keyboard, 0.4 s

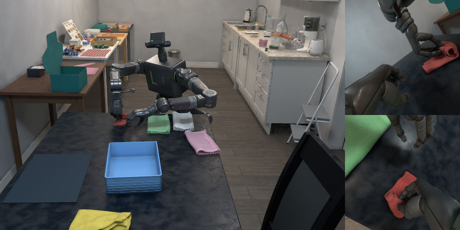R -316 826 2063, -1 73 68, 1 68 -73, 4, tips 16 38 123, 21 58 125, 4 56 125, -12 52 122, -27 54 110. L -222 825 1899, -45 89 -6, 88 45 11, 30, tips 15 -24 124, 21 -69 125, 4 -69 125, -12 -69 122, -28 -71 109. Base. Camera 1632, 1 37 93, 100 -2 0

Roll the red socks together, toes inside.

R> d1 f7 s10 q1 x4
